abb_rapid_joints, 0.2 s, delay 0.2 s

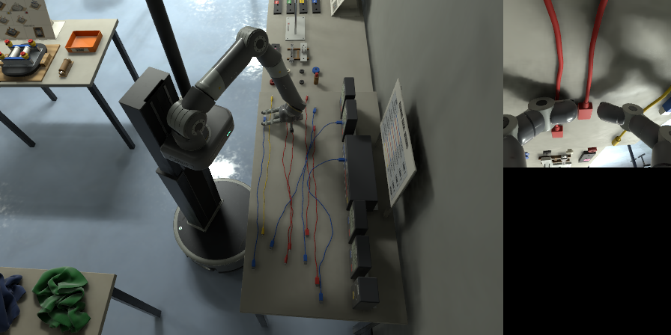R joints -76 67 -22 103 -73 -52 -34, 245 503 9, -31 33 -89, -87 -47 13, 21, tips 0 -23 158, 30 125 156, 0 21 160, -30 124 158. Torso joints 910. Base. Camera 731 -588 1507, -30 42 -86, 89 45 -8
MoveAbsJ [-75.5,67.3,-21.7,103.0,-72.7,-51.5,-33.7], vmax, fine, tool0;
g_MoveTo 21.0;
Set_thumb [0.0,-23.0,157.8];
Set_index [30.3,125.2,156.5];
Set_middle [0.0,21.3,159.9];
Set_ring [-30.3,123.7,157.9];
Set_torso [909.6];
Set_base [0.0,0.0,0.0];

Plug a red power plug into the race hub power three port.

MoveAbsJ [-75.5,67.4,-21.6,103.3,-72.3,-51.4,-34.3], vmax, fine, tool0;
g_MoveTo 21.3;
Set_thumb [0.0,-23.1,158.0];
Set_index [30.3,125.9,156.1];
Set_middle [0.0,21.8,160.4];
Set_ring [-30.3,125.0,156.7];
Set_base [0.2,0.0,0.0];
